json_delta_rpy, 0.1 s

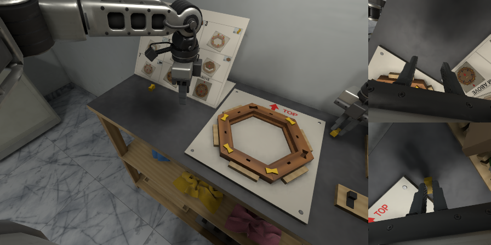R 562 -362 37, 0 0 -100, -75 -67 0, 13. L 518 120 110, 0 0 -100, 100 8 0, 46. Base. Camera 116 19 444, 65 16 -75, 25 -97 0

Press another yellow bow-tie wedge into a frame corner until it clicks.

{"right": {"position": {"x": -5.9, "y": 6.0, "z": 10.8}, "rotation": {"roll": 0.0, "pitch": 0.0, "yaw": 1.7}, "grip": 0.00}}
